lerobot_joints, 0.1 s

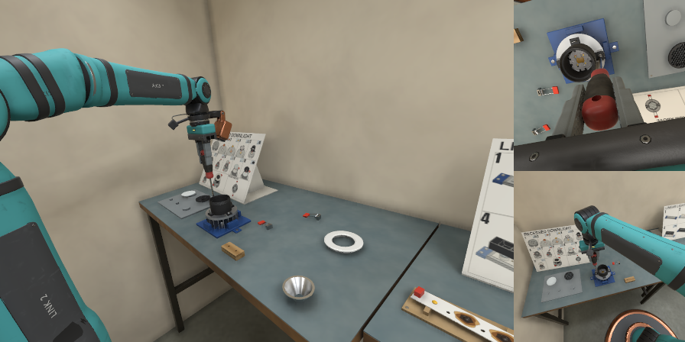R joints -36 -10 103 0 88 28, 459 285 224, -1 -1 -100, -13 99 -1, 31. Camera 176 -485 399, 51 81 -28, 83 -55 -11
{"j1.pos": -35.6, "j2.pos": -10.0, "j3.pos": 103.1, "j4.pos": 0.1, "j5.pos": 87.8, "j6.pos": 28.3, "grip.pos": 28}

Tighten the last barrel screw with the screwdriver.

{"j1.pos": -35.5, "j2.pos": -10.2, "j3.pos": 103.3, "j4.pos": -0.4, "j5.pos": 87.2, "j6.pos": -8.8, "grip.pos": 20}
